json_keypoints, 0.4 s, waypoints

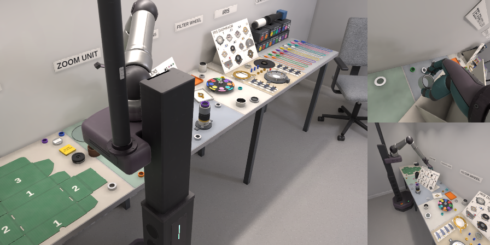R 576 -326 174, 1 0 -100, 62 -78 1, 37, tips 14 19 124, 24 71 125, 7 71 125, -10 41 57, -21 41 52. Base. Camera -712 613 1056, 55 -61 -57, -73 -68 3
{"arm": {"points": [575.3, -325.3, 293.8, 558.7, -303.6, 173.5, 593.9, -348.2, 174.1], "thumb": [14.5, 19.4, 124.4], "index": [24.5, 71.2, 125.3], "middle": [6.6, 71.2, 125.3], "ring": [-9.7, 40.9, 57.2], "little": [-21.4, 40.8, 52.1]}, "base": [0.0, 0.0, 0.000]}

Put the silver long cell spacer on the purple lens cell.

{"arm": {"points": [506.5, -339.7, 412.1, 494.3, -322.1, 292.2, 518.3, -356.4, 292.1], "thumb": [15.7, 34.6, 121.4], "index": [23.1, 62.3, 123.6], "middle": [6.4, 63.9, 123.3], "ring": [-10.5, 41.6, 56.6], "little": [-21.6, 42.2, 50.8]}, "base": [-0.1, -0.1, 0.000]}
